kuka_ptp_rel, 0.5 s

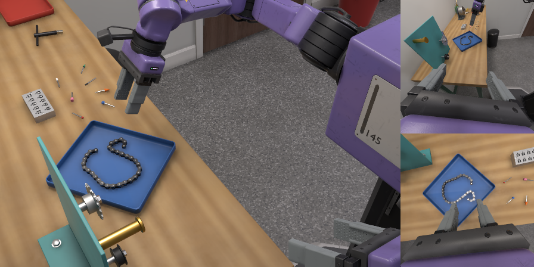R joints 129 106 69 125 49 103 -9, 431 -452 133, 45 -2 -90, -6 -100 0, 44. L joints 131 71 61 136 126 35 -67, 396 53 219, 19 -86 -47, -93 -1 -36, 94. Torso joints 684. Camera 724 232 766, -41 -58 -71, -81 58 -1

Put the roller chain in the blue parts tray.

R: PTP_REL {A1 1.99, A2 5.47, A3 3.42, A4 4.72, A5 -0.28, A6 -1.55, A7 -0.41}
